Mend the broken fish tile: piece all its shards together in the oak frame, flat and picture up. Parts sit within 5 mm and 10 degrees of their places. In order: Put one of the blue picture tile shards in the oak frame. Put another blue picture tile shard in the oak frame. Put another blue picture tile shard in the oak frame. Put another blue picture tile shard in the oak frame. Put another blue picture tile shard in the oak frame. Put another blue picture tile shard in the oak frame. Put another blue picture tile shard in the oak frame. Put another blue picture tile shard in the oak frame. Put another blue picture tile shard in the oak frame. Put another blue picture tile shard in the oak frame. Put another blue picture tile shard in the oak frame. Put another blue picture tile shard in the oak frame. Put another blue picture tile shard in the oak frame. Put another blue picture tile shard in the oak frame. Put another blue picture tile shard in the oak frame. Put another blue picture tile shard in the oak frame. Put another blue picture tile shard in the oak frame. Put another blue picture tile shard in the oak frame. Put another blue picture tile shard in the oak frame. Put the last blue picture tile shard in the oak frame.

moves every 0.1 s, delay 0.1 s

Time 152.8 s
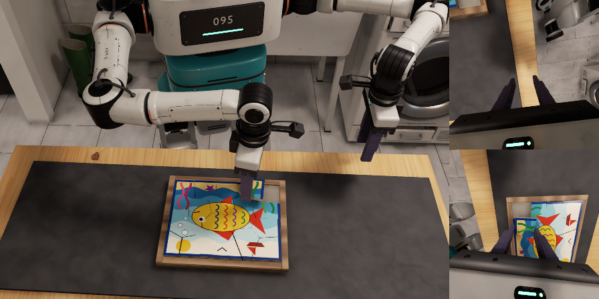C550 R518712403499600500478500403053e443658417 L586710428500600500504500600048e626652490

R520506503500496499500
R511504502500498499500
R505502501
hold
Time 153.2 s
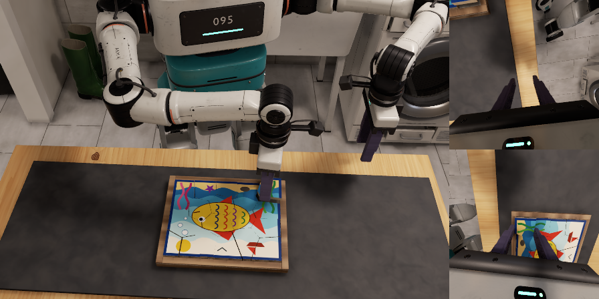C550 R526715404500600500483500401053e453658418 L586710428500600500504500600048e626651490

hold
hold
hold
R500504500500499500500
R500508500
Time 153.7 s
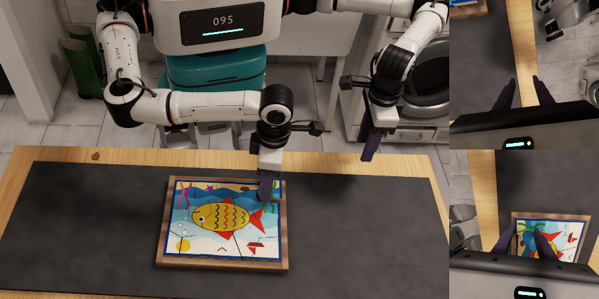C550 R526715404500600500484500401053e453658418 L586710428500600500504500600048e626651490

R498507499
R497503498
R498502499
R499501500500500500510
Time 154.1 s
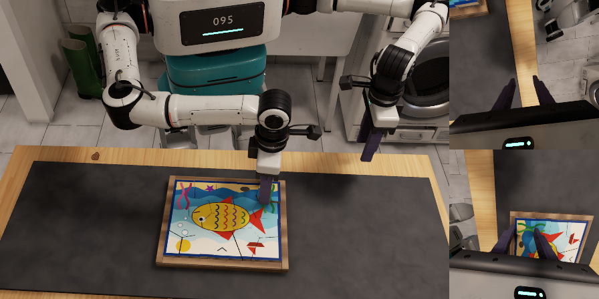C550 R525717404500600500484500401053e452660418 L586710428500600500504500600048e626651490

R500501500500500500504
R500500500
hold
R500499500
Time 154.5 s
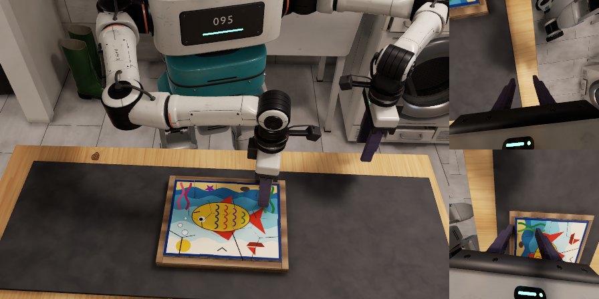C550 R525718404500600500484500401059e452660418 L586710428500600500504500600048e626651490

R500495500
R500489502
R499477508
R497465516
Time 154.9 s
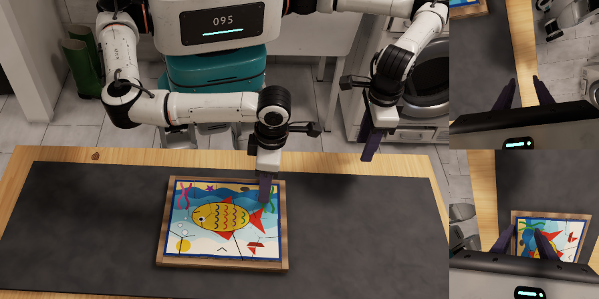C550 R525714405500600500484500401057e452659418 L586710428500600500504500600048e626651490

R495461528e493469501
R493464537e490459503
R493474532e492470503
R495484522e496485502
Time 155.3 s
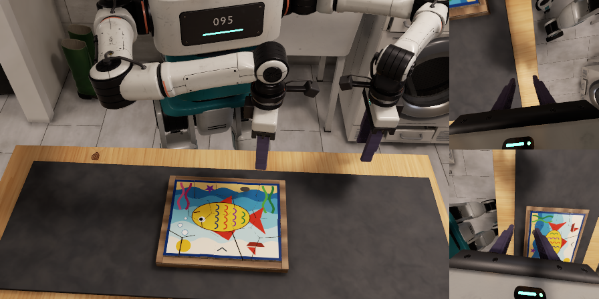C550 R523698417500600499484499401057e449646419 L586710428500600500504500600048e626652490

R498492512
R499497505
hold
hold
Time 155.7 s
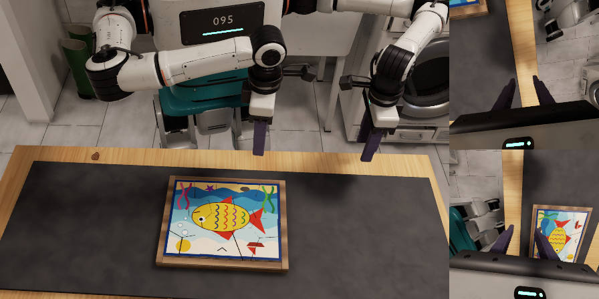C550 R522695422500600500484500401057e448642419 L586710428500600500504500600048e626651490

hold
hold
hold
hold
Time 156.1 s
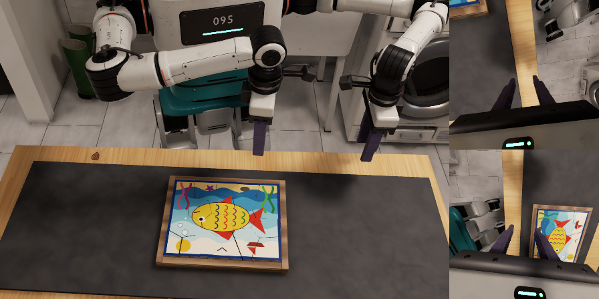C550 R522695422500600500484500401057e448642419 L586710428500600500504500600048e626651490

hold
hold
hold
hold
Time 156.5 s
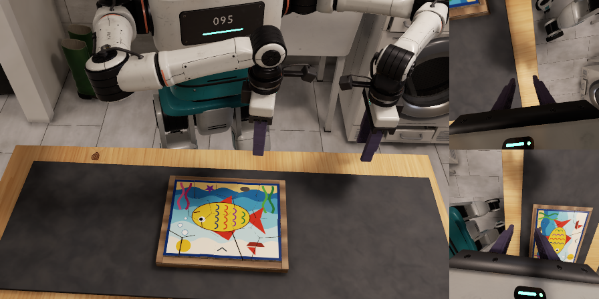C550 R522695422500600500484500401057e448642419 L586710428500600500504500600048e626651490

done
